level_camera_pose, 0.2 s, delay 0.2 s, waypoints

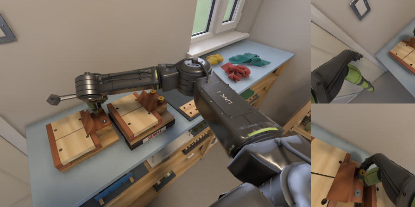R -243 432 416, 0 100 4, -39 -4 92, 15, tips 23 32 124, 23 61 125, 6 63 125, -10 43 56, -22 42 51. L -500 200 177, 1 100 0, 45 0 -89, 96, tips 15 12 123, 21 -106 124, 4 -106 125, -13 -107 122, -28 -104 102. Base. Camera 517, 0 69 73, 100 0 0
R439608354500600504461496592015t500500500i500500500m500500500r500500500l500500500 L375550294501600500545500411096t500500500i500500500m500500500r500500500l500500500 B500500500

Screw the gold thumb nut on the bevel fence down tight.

R439608354499600504460496592002t504506498i500498500m500498499l501498502 Lt500499500
